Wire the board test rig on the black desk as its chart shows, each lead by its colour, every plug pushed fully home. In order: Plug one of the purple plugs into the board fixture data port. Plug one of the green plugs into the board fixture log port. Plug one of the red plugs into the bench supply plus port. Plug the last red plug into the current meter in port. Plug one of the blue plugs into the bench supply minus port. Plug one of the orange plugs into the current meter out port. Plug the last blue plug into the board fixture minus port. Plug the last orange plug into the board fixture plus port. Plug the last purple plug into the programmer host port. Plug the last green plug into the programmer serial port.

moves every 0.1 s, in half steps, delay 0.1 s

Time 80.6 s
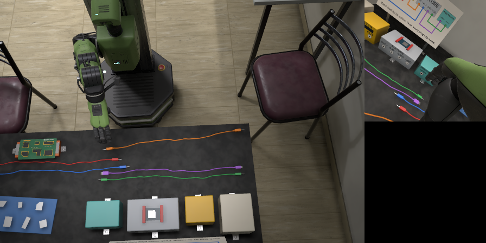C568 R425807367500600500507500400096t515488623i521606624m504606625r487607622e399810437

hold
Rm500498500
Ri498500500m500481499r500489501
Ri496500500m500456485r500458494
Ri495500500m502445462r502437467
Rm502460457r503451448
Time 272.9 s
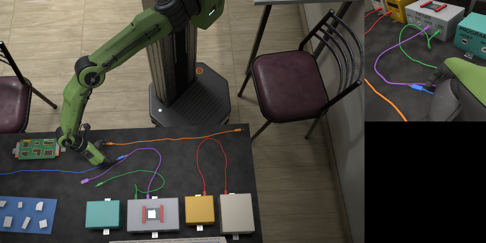C568 R417855357536583542543526413051t515502624i515592626m506543574r490540566e417760399

R500522500495504506500
R501516502496504505500
R501508502
hold
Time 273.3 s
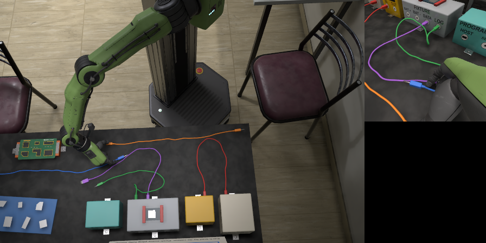C568 R417860358534586539539525411051t515502624i515592626m506543574r490540566e417761400

R500502507499498498500
R500502517500496497500
R501502524502494496500i500500499
R501502529505494496500i500499500
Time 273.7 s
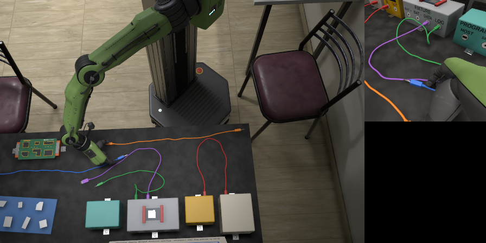C568 R417860359534586538541523412052t515502624i515593625m506543574r490540566e416762401

R502502526505494496500
R501498522505494496500i499497500
R501488514506494495500
R500474507508494494500i500496500
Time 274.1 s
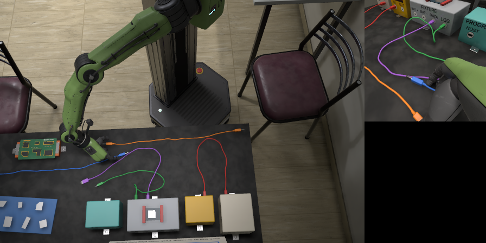C568 R417860363535584541545523414052t515502624i515594625m506543574r490540566e416762403

R499468498507494492500i500500501
R498470497505496494500
R499482498i500501500
R500492500502498499500
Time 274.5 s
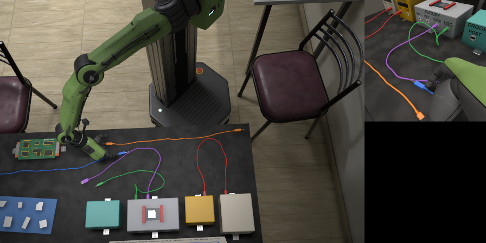C568 R417855364537581546549525416051t515502624i515592626m506543574r490540566e416761401

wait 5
R501500502
hold
hold
hold
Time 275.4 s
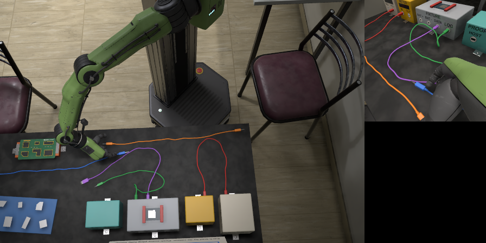C568 R417854364537580547550525417051t515502624i515592625m506543574r490540566e416760400

R500496500
R500482500e500484500
R500466500e500466500
R501460502e498458501
R502466503e498466501
